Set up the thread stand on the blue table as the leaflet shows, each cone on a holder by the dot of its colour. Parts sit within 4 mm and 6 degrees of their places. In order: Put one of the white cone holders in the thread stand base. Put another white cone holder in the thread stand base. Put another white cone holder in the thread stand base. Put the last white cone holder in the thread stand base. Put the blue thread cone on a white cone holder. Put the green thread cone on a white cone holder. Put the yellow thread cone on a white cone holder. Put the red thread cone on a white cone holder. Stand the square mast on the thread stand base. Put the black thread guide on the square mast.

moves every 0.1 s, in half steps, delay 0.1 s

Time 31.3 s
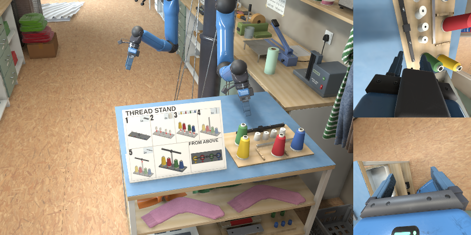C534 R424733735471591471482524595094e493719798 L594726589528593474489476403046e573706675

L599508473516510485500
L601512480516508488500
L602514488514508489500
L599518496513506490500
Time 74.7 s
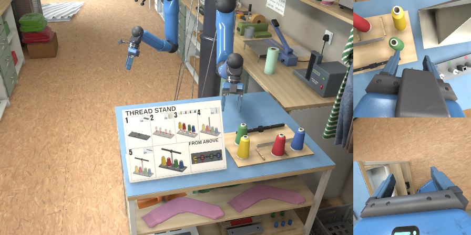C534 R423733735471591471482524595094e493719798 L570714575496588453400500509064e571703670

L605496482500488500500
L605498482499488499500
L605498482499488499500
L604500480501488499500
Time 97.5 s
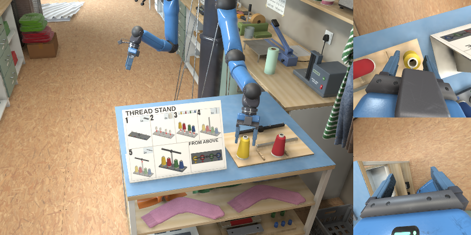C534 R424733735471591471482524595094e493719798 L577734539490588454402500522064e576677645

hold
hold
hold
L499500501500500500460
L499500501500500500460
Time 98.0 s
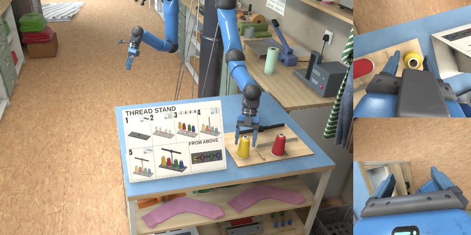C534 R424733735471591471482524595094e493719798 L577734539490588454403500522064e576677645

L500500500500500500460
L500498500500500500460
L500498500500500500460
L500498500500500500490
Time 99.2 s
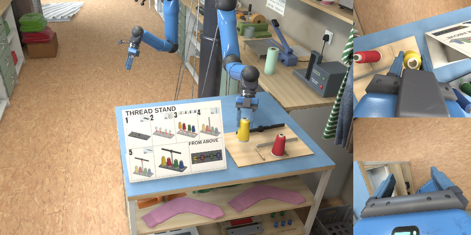C534 R424733735471591471482524595094e493719798 L575713552491586449403504523044e573692658

L459454584493502498500
L452460583493504498500
L445466581494504500500
L436468578496506501500
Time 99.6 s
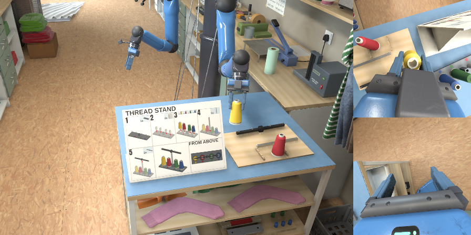C534 R424733735471591471482524595094e493719798 L565703571492582444403507524044e569702670

L429472574496506501500
L422476569497508503500
L416480562497508506500
L407484554499508504500
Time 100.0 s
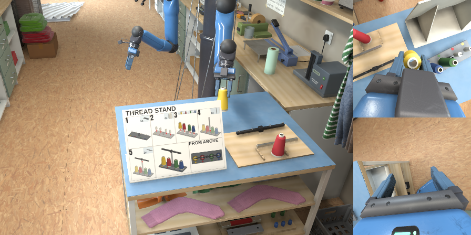C534 R424733735471591471482524595094e493719798 L550697587487580442404506529044e563707678

L402486545500510506500
L398490538503510506500
L396494528503510506500
L394496517504510504500
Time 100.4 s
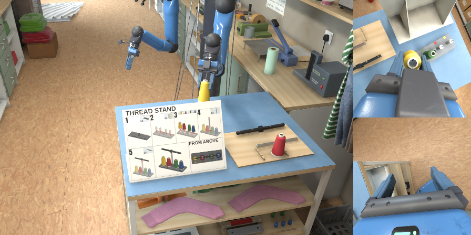C534 R424733735471591471482524595094e493719798 L528694597481580443406502535044e554707680

L392500507507510504500
L394506497507510504500
L397508488507508502500
L399510479506506500500
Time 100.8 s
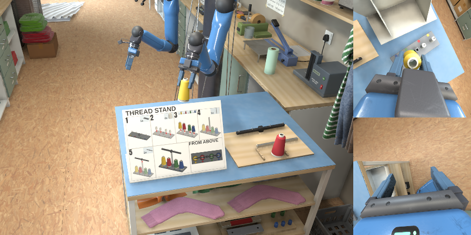C534 R423733735471591471482524595094e493719798 L504695598475582449409498541044e544703677

L401514470506506497500
L406520463506506497500
L412524455506504497500
L417530449506504497500
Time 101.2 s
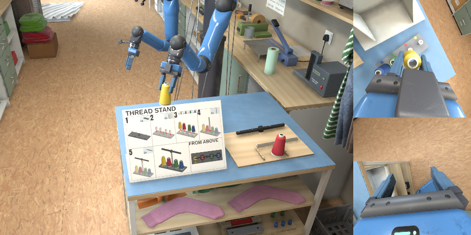C534 R423733735471591471482524595094e493719798 L482699591475585454411498545044e533694671

L425538445504504496500
L436546445504502496500
L454550455
L475546474500500497500
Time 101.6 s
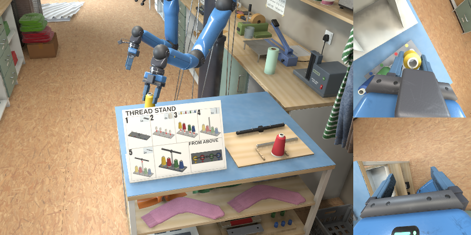C534 R423733735471591471482524595094e493719798 L466709580477588459411499546044e525683664

L492534489
L500516494
hold
hold
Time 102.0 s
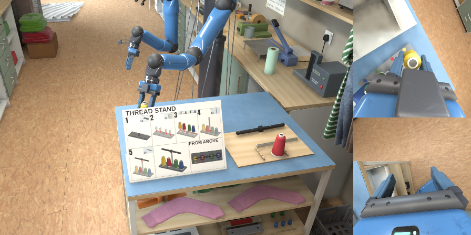C534 R423733735471591471482524595094e493719798 L464715577478588458411500546044e524682664

hold
L500500500
hold
hold
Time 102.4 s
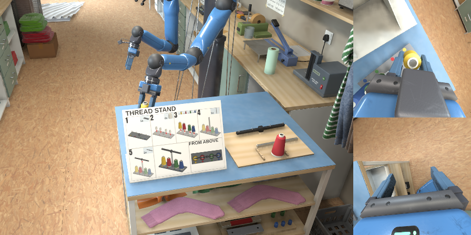C534 R423733735471591471482524595094e493719798 L464715577478588458411500546044e524682664

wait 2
L501506501
L500518503
L500528503
L500534500
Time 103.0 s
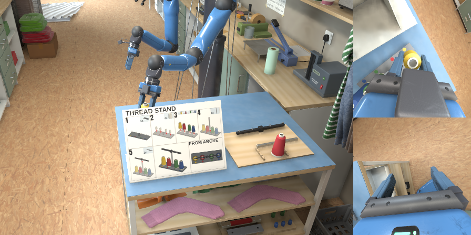C534 R423733735471591471482524595094e493719798 L464718577478588458411500546044e524683664

L501540501
L501542501
L500538500
L500532500
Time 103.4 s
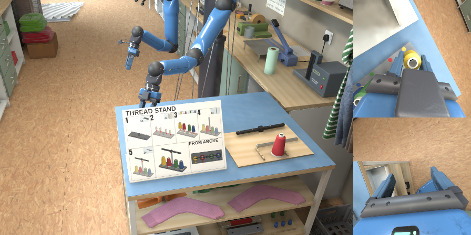C534 R423733735471591471482524595094e493719798 L464727577478588458411500546044e525684665

L501526501
L501518501
L500508500
L500504500
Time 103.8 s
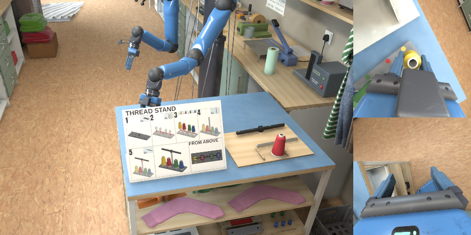C534 R423733735471591471482524595094e493719798 L464733577478588458411500546044e525685665

hold
hold
L501502501500502500520
hold
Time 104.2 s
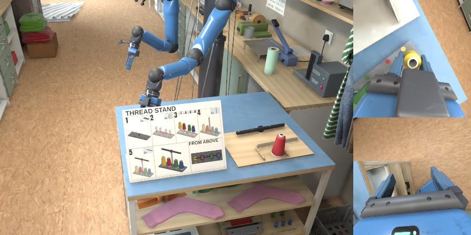C534 R423733735471591471482524595094e493719798 L464733577478588458412500547044e525685665

L500502500500500500500
hold
hold
hold
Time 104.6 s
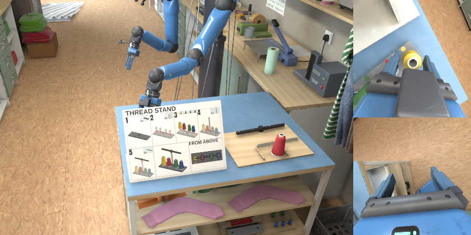C534 R423733735471591471482524595094e493719798 L464733577478588458412500547064e525685665

L500486500
L500464500
L503438500500498500500
L510420502
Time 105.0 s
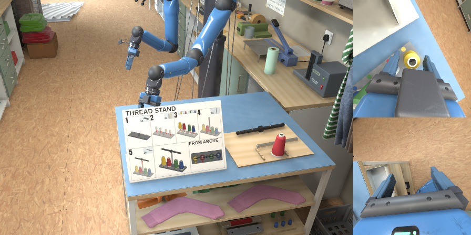C534 R423733735471591471482524595094e493719798 L464726577478588458411500546064e525684665

L532420505500496500500
L564434508500496500500
L586454508500494500500
L598470503501492499500
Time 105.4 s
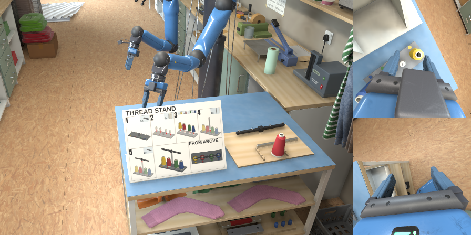C534 R423733735471591471482524595094e493719798 L477711578479588457410500544064e530688666

L600478500501492499500
L602484499500492500500
L603488495500490500500
L603490492501490499500
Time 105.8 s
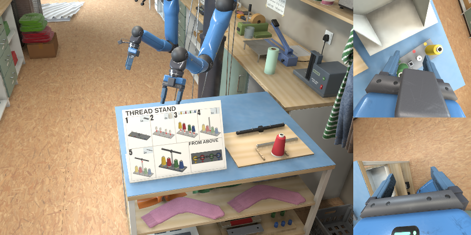C534 R423733735471591471482524595094e493719798 L499707578482588456407500538064e541694666

L603492492501490499500
L603492489500490500500
L603494486500490500500
L602494485500488500500
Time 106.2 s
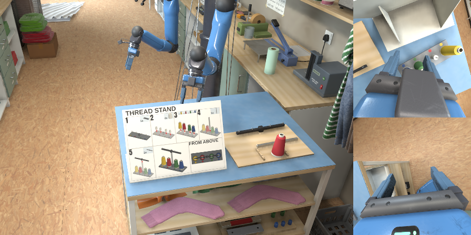C534 R423733735471591471482524595094e493719798 L522705575485588455405500531064e551697665

L599496485501488499500
L601498483501488499500
L601498480500488500500
L602500479500488500500
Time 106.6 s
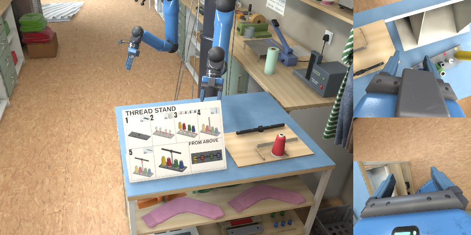C534 R423733735471591471482524595094e493719798 L544704571490588454402500522064e560697663

L601500478500490500500
L599500476500490500500
L598502475500488500500
L598504475500488500500
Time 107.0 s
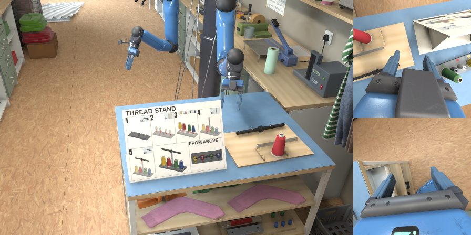C534 R424733735471591471482524595094e493719798 L567705565493588454401499513064e570695660

L598504472499490499500
L598506469499490499500
L597508468500490500500
L595510466500490500500
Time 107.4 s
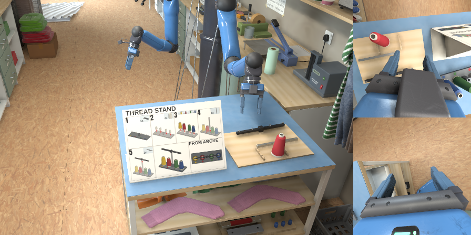C534 R423733735471591471482524595094e493719798 L588707558497588453400499506064e579690656

L594514465499492499500
L591518462499492499500
L587522460500492500500
L578530460500494500500
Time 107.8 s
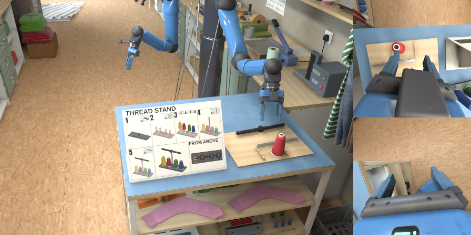C534 R424733735471591471482524595094e493719798 L609711549500589453400499500064e588681651

L560536467499494499500
L536536479
L514526489
L504512496
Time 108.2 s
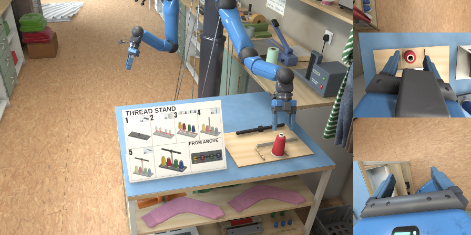C534 R424733735471591471482524595094e493719798 L618718544501588453400500497064e593674647

hold
hold
hold
hold
L499518501
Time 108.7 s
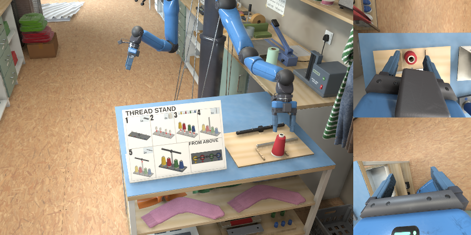C534 R424733735471591471482524595094e493719798 L618719544501588453400500497064e593674647

L499536501
L497550500
L500556500
L500550500
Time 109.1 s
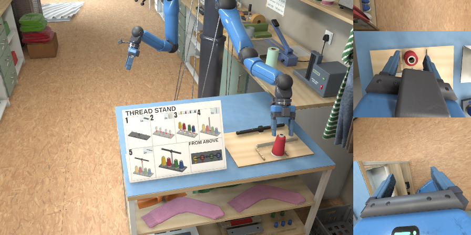C534 R423733735471591471482524595094e493719798 L618728544501588453400500497064e593674647

L500534500
L500518500
hold
hold
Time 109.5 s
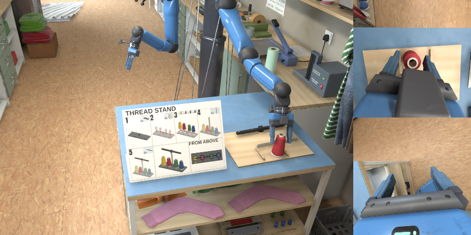C534 R424733735471591471482524595094e493719798 L618734544501588453400500497064e593673647

hold
hold
L500502500500498500460
L500500500500500500460
L499500501500500500460
